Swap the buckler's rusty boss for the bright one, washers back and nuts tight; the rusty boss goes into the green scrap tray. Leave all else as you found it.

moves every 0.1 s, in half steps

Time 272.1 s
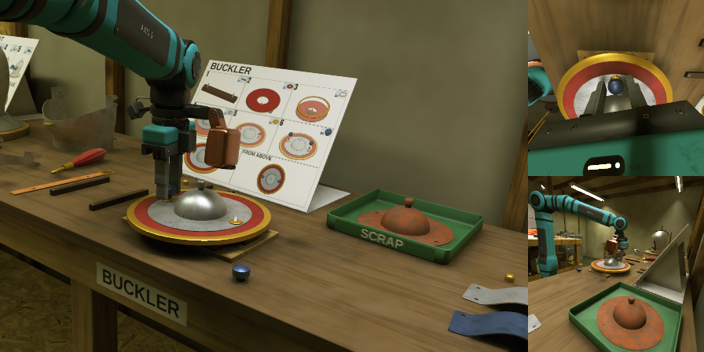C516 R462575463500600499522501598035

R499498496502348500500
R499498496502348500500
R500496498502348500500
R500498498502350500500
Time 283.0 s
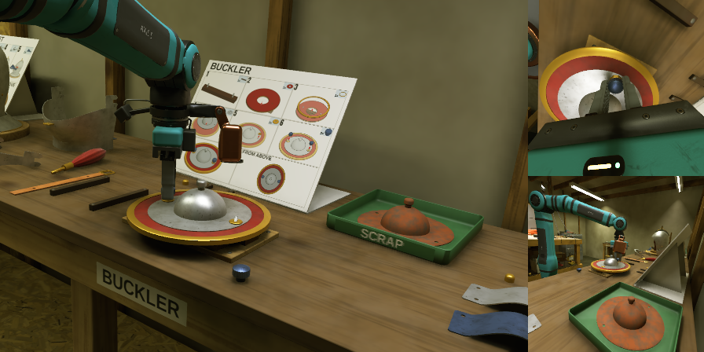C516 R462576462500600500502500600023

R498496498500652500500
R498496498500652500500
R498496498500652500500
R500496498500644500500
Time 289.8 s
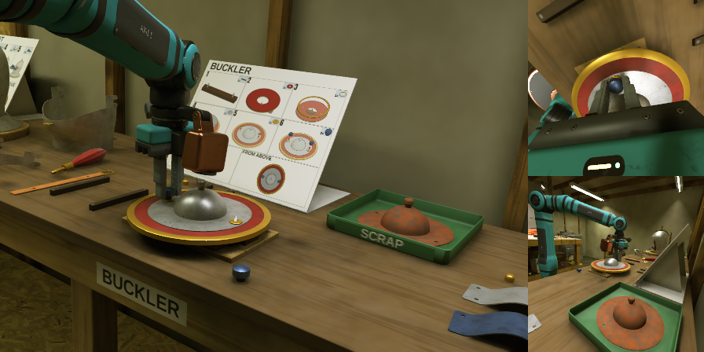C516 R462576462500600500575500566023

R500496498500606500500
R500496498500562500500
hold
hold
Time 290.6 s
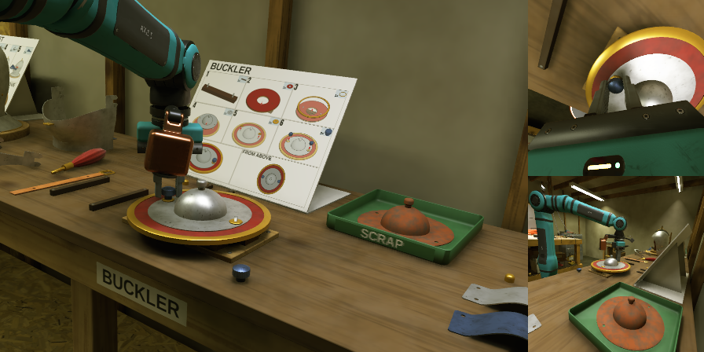C516 R462575462500600500597500525035

R499496496500452500500
R499498496500408500500
R499498496500372500500
R500498498500356500500
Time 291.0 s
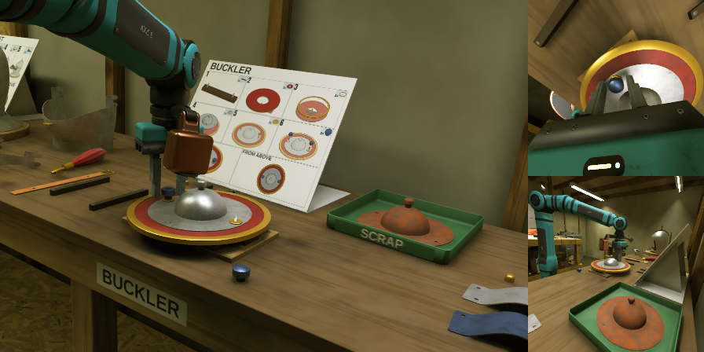C516 R462575462500600500581501559035

R500498498502350500500
R500498498502350500500
R499498496502348500500
R500496498500348500500
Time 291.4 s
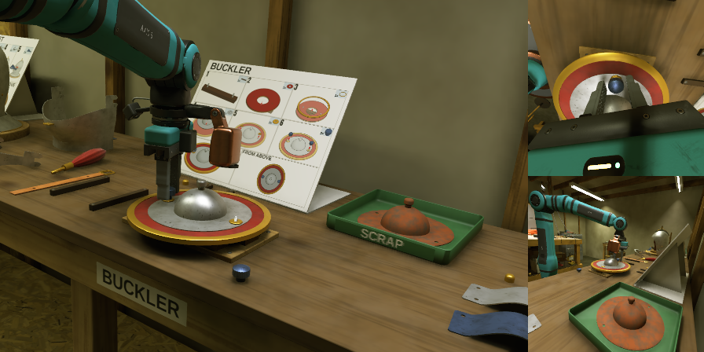C516 R462575462500600500512500599035

R500496498500348500500
R500496498502348500500
R499498496502350500500
R499498496502350500500
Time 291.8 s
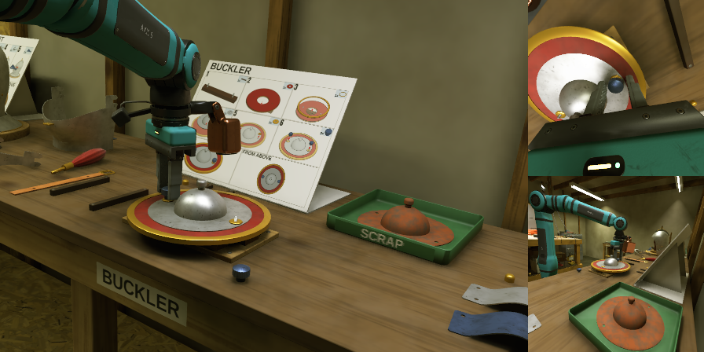C516 R462575462500600500434500575035

R500498498500348500500
R500498498500348500500
R500498498500348502500
R499496496500348502500
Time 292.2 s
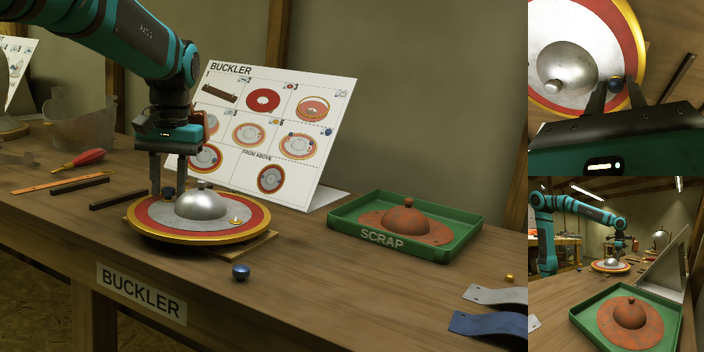C516 R462575462500600499400500502035

R500496498500348502500
R500496498502348500500
R500498498502350500500
R500498498500350500500
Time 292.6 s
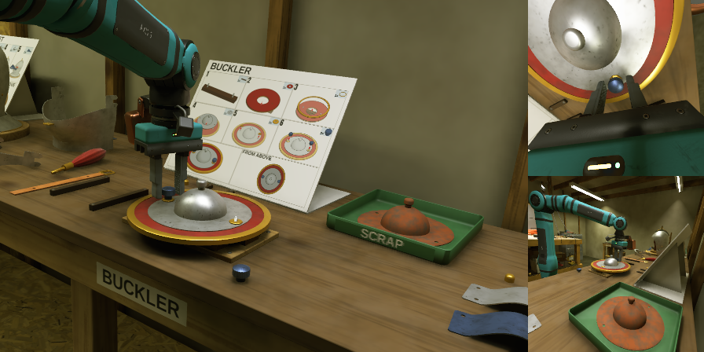C516 R462575462500600500431500428035

R500498498500348500500
R500498498500348500500
R500498498500348500500
R499498496500348500500
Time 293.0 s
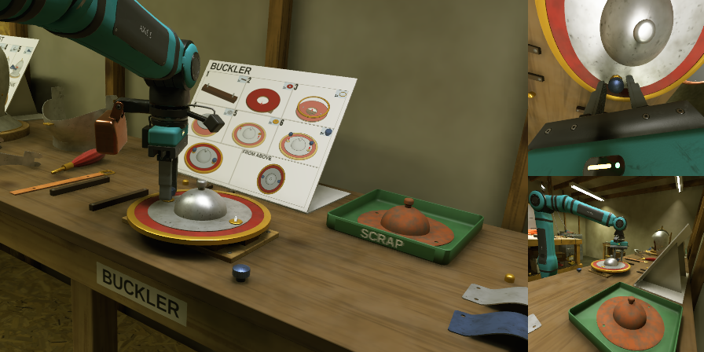C516 R462575463500600500496500400035

R499498496498348500500
R500498498498356500500
R500496498500392500500
R500496498500432500465
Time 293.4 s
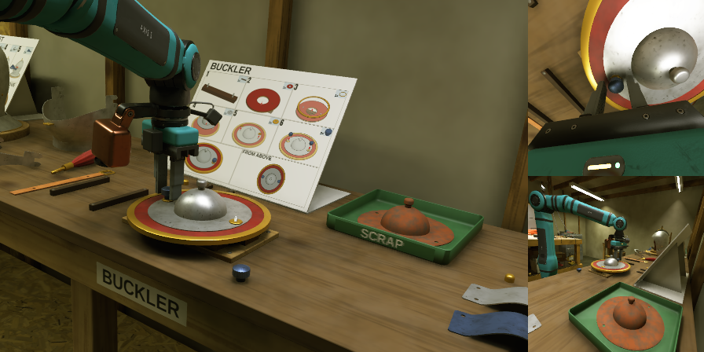C516 R462575462500600500575500434035

hold
R500498498500498500500
R500498498500546500500
R500498498500592500500
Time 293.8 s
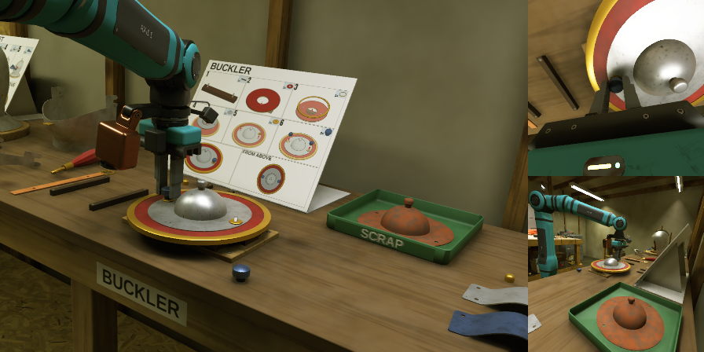C516 R462575462500600500580500440023

R500498498500628500500
R500498498500646500500
R500498498500650500500
R500498498500652500500
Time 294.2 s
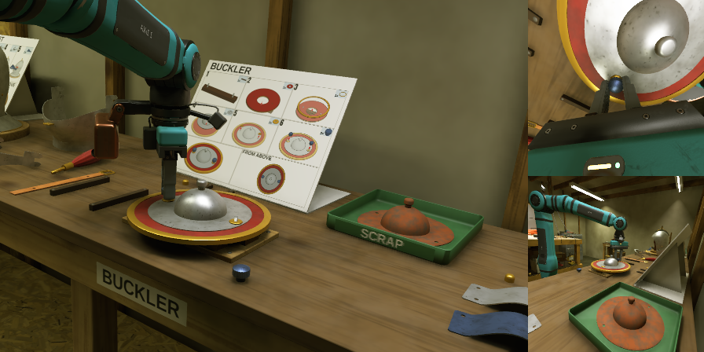C516 R462575462500600500519500402023

R500498498500652500500
R499498496500652500500
R499498496500652500500
R499498496500654500500
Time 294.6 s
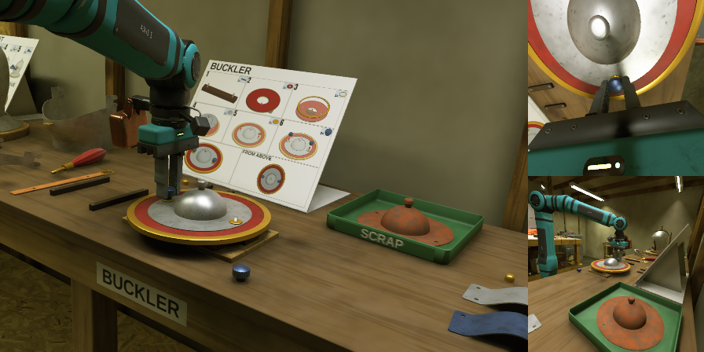C516 R462575463500600500440500420023

R499498496500654500500
R499498496500654500500
R499498496500652500500
R499498496500652500500
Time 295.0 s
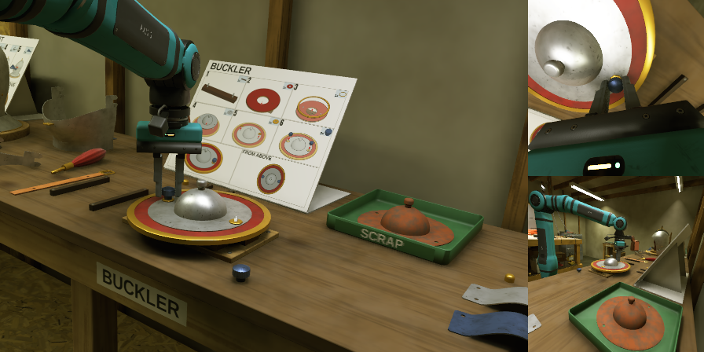C516 R462575463500600500402500481023

R499498496500652500500
R499498496500652502500
R499498496500652502500
R499498496500652502500
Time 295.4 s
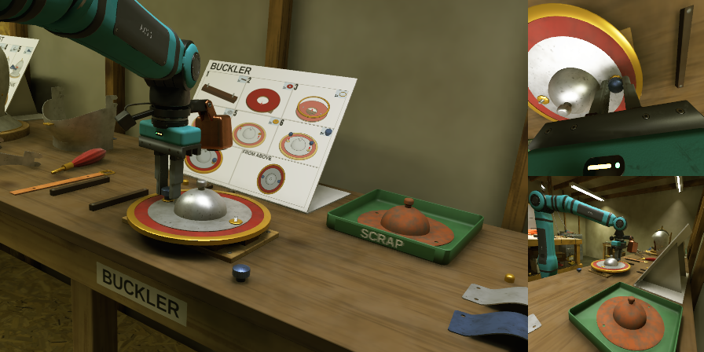C516 R462575462500600500426500568023

R500496498500654500500
R500496498500654500500
R500496498500654500500
R500496498500654500500
